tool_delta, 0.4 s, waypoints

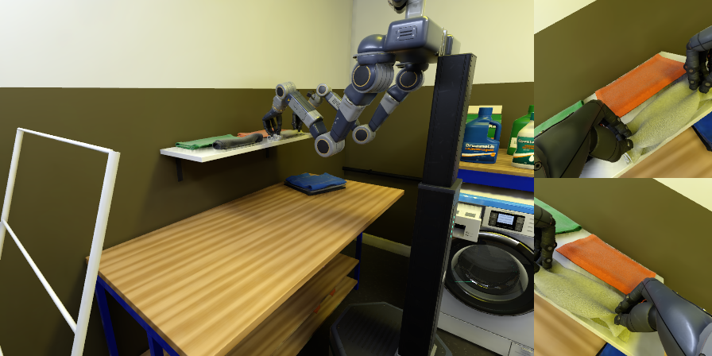R 159 171 1525, -16 98 -14, -81 -4 58, 0, tips 14 38 126, 21 53 126, 5 53 126, -12 47 121, -28 49 110. L 39 170 1382, 12 98 18, 69 5 -73, 1, tips 16 -33 125, 21 -50 126, 4 -48 126, -13 -48 122, -28 -49 110. Base. Camera 1354, -1 28 96, 100 3 0

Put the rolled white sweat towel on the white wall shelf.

R500504491499500500500t504536484i499480492m500491496r500500500l500500500 L500497494501500499499t503468486i498518492m500509495r500500500l500500500 B500500500
